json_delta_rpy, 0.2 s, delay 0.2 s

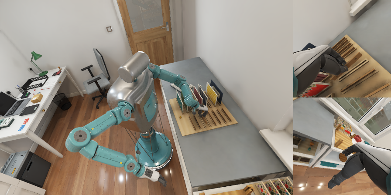R 323 -467 163, 0 0 -100, 100 0 0, 96, tips 15 -12 123, 21 106 124, 4 106 125. L 515 125 77, 0 -6 -100, -85 -53 3, 0, tips 16 -40 124, 22 -55 125, 4 -54 125. Base. Camera 549 -661 1076, -40 61 -68, 91 37 -20

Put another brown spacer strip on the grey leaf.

{"left": {"position": {"x": -3.3, "y": 15.2, "z": 46.8}, "rotation": {"roll": -10.7, "pitch": 1.5, "yaw": 4.6}}}
